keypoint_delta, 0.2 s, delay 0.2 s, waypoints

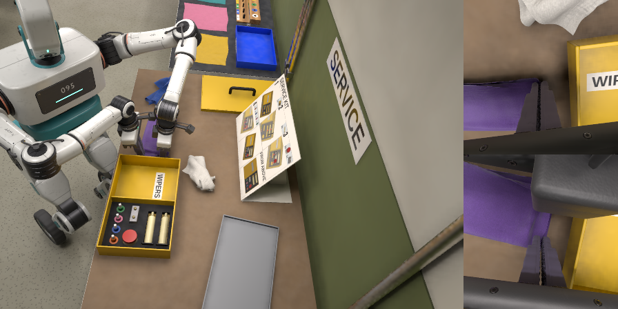R -203 1114 887, 16 98 7, 3 6 -100, 4. L -121 1116 888, -9 99 7, 1 7 -100, 2. Base. Camera 1131, 10 77 63, 99 -13 0

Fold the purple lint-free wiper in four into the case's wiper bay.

R500493503498500497498500506 L501492503500499504500499495 B500500500
